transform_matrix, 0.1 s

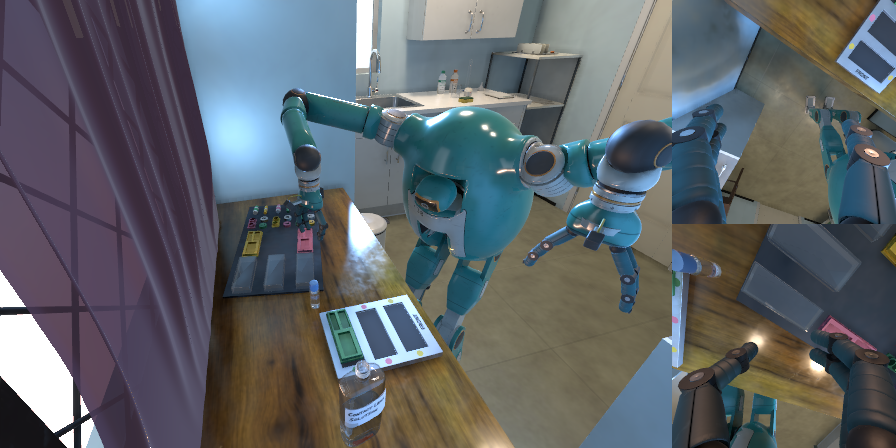R 429 -231 149, 0 1 -100, -4 -100 -1, 58, tips 0 -38 145, 12 37 147, -12 37 147. L 341 397 303, 0 0 -100, 0 -100 0, 126, tips 0 75 145, 12 -74 147, -12 -74 147. Base. Camera 935 433 689, -57 -63 -53, -73 68 -2
right matrix: 0.999 -0.037 0.001 0.429 -0.037 -0.999 0.009 -0.231 0.001 -0.009 -1.000 0.149; gripper: 0.058; thumb: 0.000 -0.038 0.145; index: 0.012 0.037 0.147; middle: -0.012 0.037 0.147
left matrix: 1.000 0.000 0.001 0.341 0.000 -1.000 -0.002 0.397 0.001 0.002 -1.000 0.303; gripper: 0.126; thumb: 0.000 0.075 0.145; index: 0.012 -0.074 0.147; middle: -0.012 -0.074 0.147
base: 0.000 0.000 0.000

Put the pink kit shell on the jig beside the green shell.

right matrix: 0.944 0.330 -0.002 0.404 0.330 -0.944 0.004 -0.287 -0.001 -0.004 -1.000 0.140; index: 0.012 0.037 0.146; middle: -0.012 0.036 0.147
left matrix: 1.000 0.000 0.000 0.341 0.000 -1.000 0.000 0.398 0.000 0.000 -1.000 0.303
